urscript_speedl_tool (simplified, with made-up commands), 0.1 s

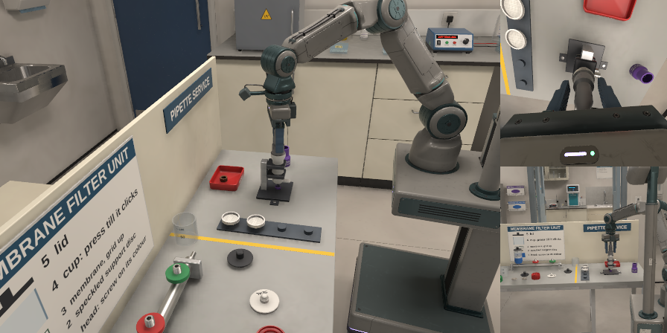R 64 456 933, 0 100 0, -7 0 100, 46. Camera 612, -1 49 87, 100 3 0

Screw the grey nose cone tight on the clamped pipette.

speedl(in_tool([-0.002, 0.001, -0.007, -0.04, -0.02, -0.74]), a=5)
rq_move(148)
